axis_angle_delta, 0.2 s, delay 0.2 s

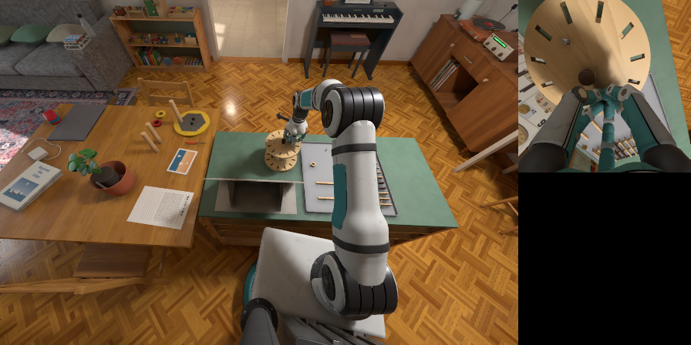R 680 160 176, 2 1 -100, 26 -96 -1, 8, tips 0 -13 147, 9 -9 144, 12 2 144, 1 11 143, -14 3 146. Base. Camera 1 200 935, 51 10 -85, 20 -98 0

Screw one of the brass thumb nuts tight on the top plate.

position: -0.4 -0.1 -2.5; rotation: -0.01 0.04 -1.00 34.7; gripper: 0.8; thumb: 0.0 0.2 -0.1; index: 0.1 0.3 0.1; middle: -0.2 0.3 0.1; ring: -0.6 0.0 0.3; little: 0.2 -0.6 0.0
base: 0.0 0.0 0.0
